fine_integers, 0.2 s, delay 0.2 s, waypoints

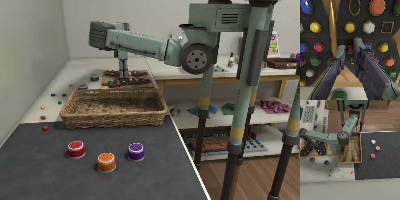R 442 -492 44, 0 0 -100, 8 100 0, 13. Base. Camera 562 775 437, -19 -90 -40, -98 21 0
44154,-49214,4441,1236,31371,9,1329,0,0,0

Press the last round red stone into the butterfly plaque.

44177,-49163,2405,1123,31369,26,0,35,-6,-3
